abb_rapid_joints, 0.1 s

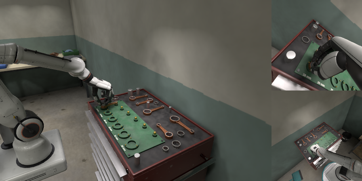R joints -19 -23 137 -30 37 24, 469 120 55, 0 1 -100, 100 0 0, 15, tips 23 47 176, 34 83 178, 9 84 177, -15 61 80, -31 60 73. Torso joints 475. Base. Camera 197 -810 562, 44 80 -41, 87 -48 -1
MoveAbsJ [-18.9,-22.5,136.5,-29.9,37.1,23.6], vmax, fine, tool0;
g_MoveTo 14.7;
Set_thumb [22.5,47.4,176.5];
Set_index [34.3,83.0,177.8];
Set_middle [9.1,83.6,177.2];
Set_ring [-14.8,61.0,79.6];
Set_little [-31.4,59.5,72.6];
Set_torso [475.0];
Set_base [0.0,0.0,0.0];

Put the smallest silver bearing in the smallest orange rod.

MoveAbsJ [-18.9,-22.4,136.6,-29.7,37.0,23.6], vmax, fine, tool0;
g_MoveTo 14.4;
Set_thumb [22.5,46.3,176.5];
Set_index [34.3,84.0,177.8];
Set_middle [9.2,84.7,177.2];
Set_ring [-15.1,61.5,79.2];
Set_little [-30.7,59.4,72.6];
Set_base [-0.2,0.0,0.0];
